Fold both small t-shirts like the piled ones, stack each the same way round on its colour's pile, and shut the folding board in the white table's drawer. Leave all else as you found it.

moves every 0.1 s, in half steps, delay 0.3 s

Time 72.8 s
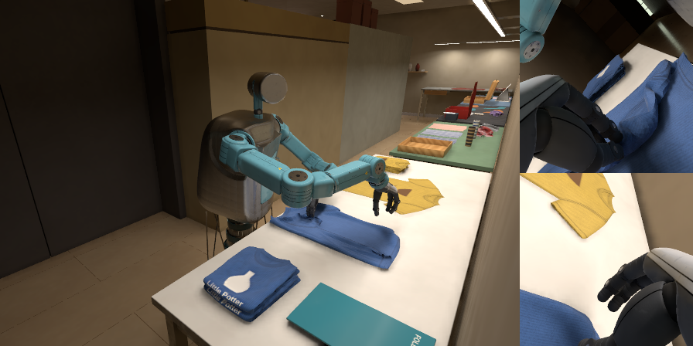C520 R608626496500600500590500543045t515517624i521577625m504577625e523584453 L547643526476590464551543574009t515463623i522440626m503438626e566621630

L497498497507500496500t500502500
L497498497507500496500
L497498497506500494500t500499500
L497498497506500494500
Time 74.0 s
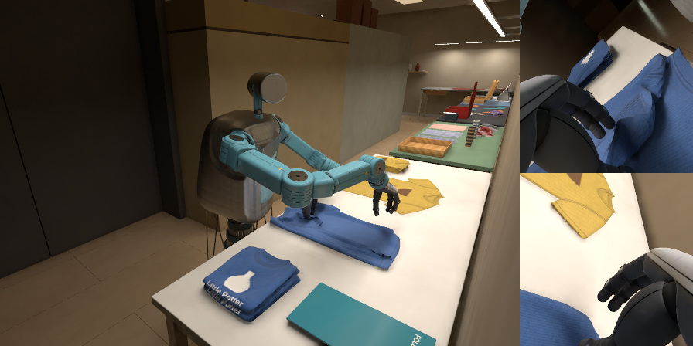C520 R608626496500600500590500543045t515517624i521577625m504577625e523584453 L546642525484596477554528579045t515483624i521423625m504424626e570617624

L506500508
L509500514501500499500
L513500518
L516498524501500499500
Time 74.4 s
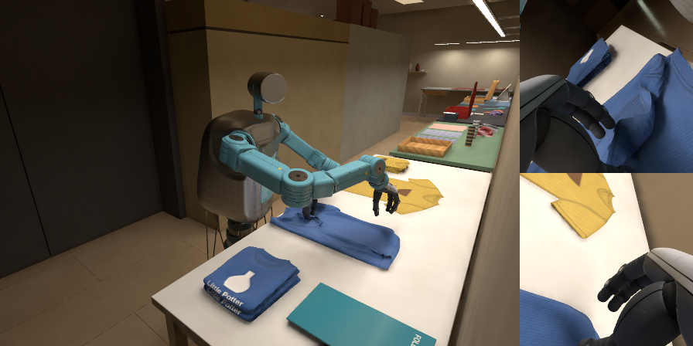C520 R608626496500600500590500544045t515517624i521577625m504577625e523584453 L546643526484596477554528580045t515483624i521423625m504424626e570617624

L520498528501500499500
L522498529501500499500
L522496529503500497500e508484527
L520488531504500499500
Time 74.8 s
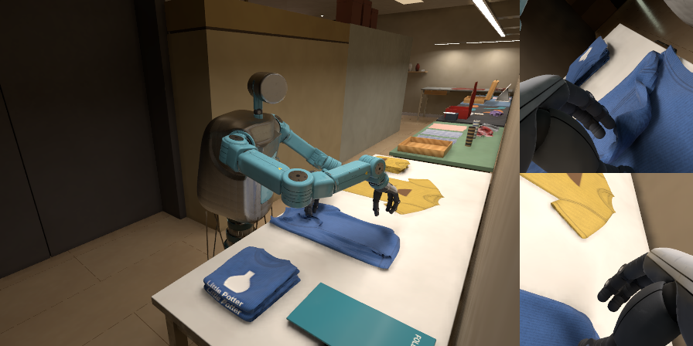C520 R608626496500600500590500544045t515517624i521577625m504577625e523584453 L550642531485597478554526580045t515483624i521423625m504424626e571615629

L520480528506500497500
L522470526506500497500
L523460525507500496500
L527458529507500496500
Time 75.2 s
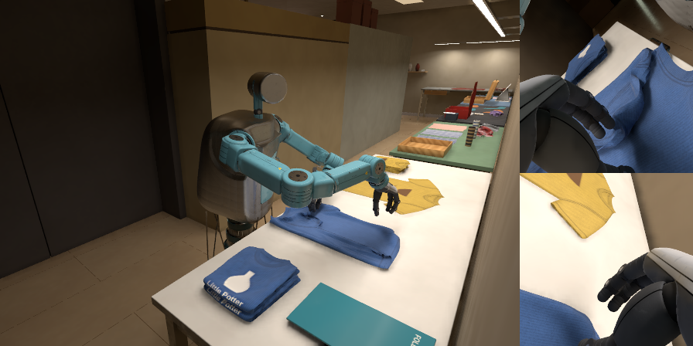C520 R608626496500600500590500543045t515517624i521577625m504577625e523584453 L554640538487597481555523581045t515483624i521423625m504424626e573612634

L535460533507500496500
L542466540508500494500
L546474542508500494500
L543482539507500496500
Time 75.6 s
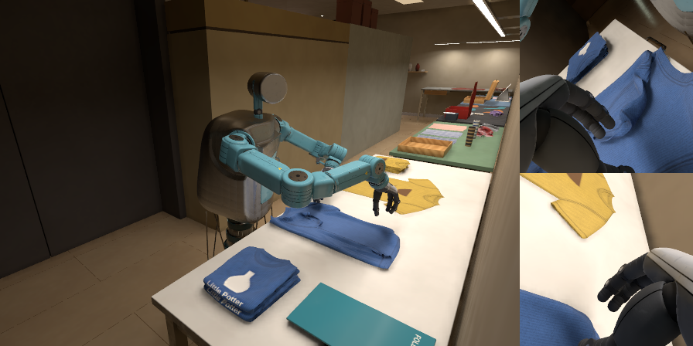C520 R608626496500600500590500543045t515517624i521577625m504577625e523584453 L560631544490598486555517582045t515483624i521423625m504424626e576605638

L537486533507500496500
L526488525506500497500
L519492518504500499500
L510496510
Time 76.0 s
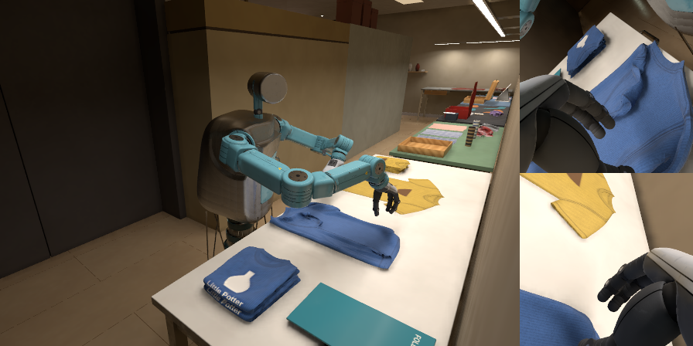C520 R608626496500600500590500544045t515517624i521577625m504577625e523584453 L570627552494599491556511582045t515483624i521423625m504424626e577600642

hold
hold
hold
L500506497496500501500
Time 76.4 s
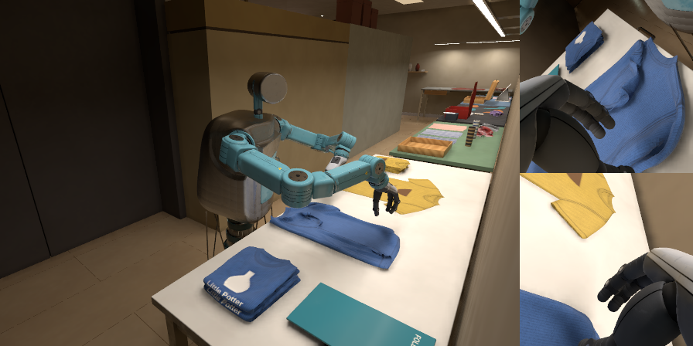C520 R608626496500600500590500543045t515517624i521577625m504577625e523584453 L572626555495600493556509582045t515483624i521423625m504424626e577599644

L498510493492500506500
L498516490487500510500
L497520486482500513500
L495528485478500515500
L495532482473500516500
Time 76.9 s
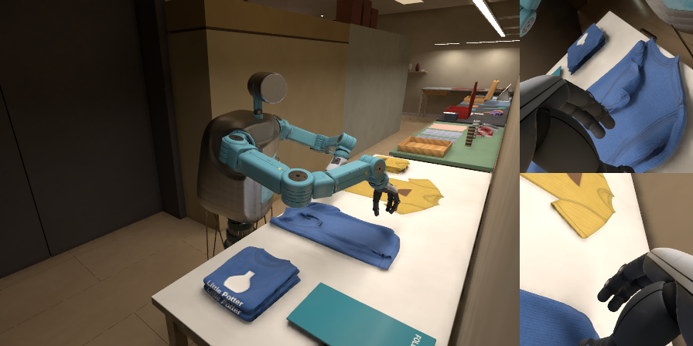C520 R608626496500600500590500544045t515517624i521577625m504577625e523584453 L572627554492599489556514582045t515483624i521423625m504424626e576601644

L495530482472500517500
L495530485475500517500
L496538487482500513500e479530499
L496544490490500507500
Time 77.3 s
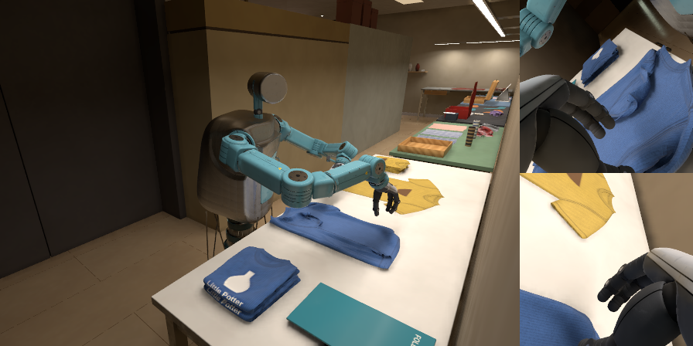C520 R608626496500600500590500544045t515517624i521577625m504577625e523584453 L571633550481594472553534578045t515483624i521423625m504424626e571610646

L498540493
L500530497
L500520500
L500514500
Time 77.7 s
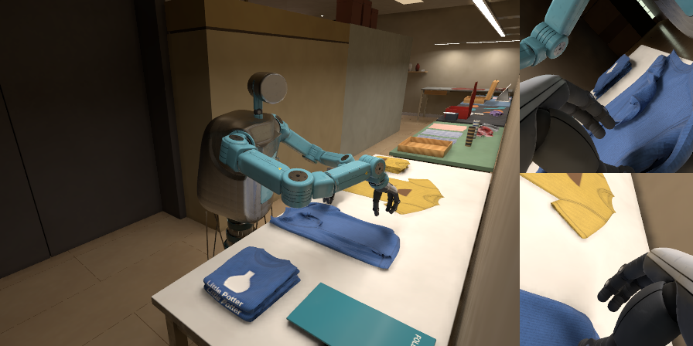C520 R608626496500600500590500543045t515517624i521577625m504577625e523584453 L569641547473588461550547573045t515483624i521423625m504424626e567616645

hold
hold
hold
Lt500503501
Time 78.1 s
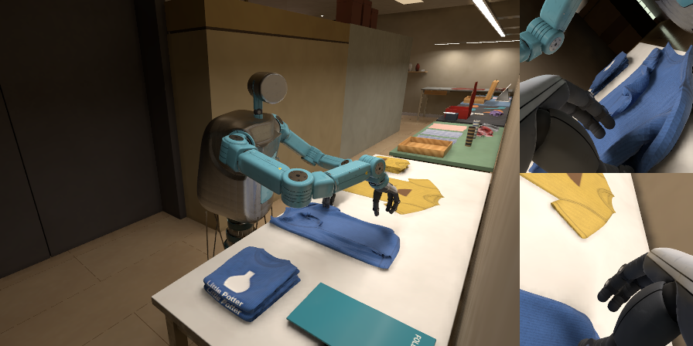C520 R608626496500600500590500544045t515517624i521577625m504577625e523584453 L570644547473588461550547573043t515482624i521423625m504424626e566617644

L500504503
L501504504
L503504508500500500500t500504500
L506504514t500505500
L507502518t500506500
L510502521t500507501
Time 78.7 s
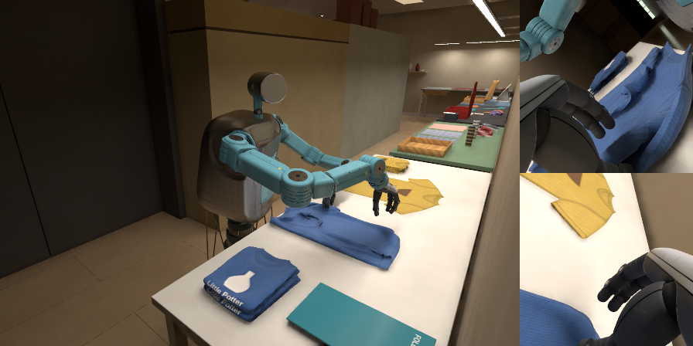C520 R608626496500600500590500543045t515517624i521577625m504577625e523584453 L570644547473588461550547573042t515480624i521423625m504424626e566616645

L512502525
L512504528
L509504528t500507500
L509504528
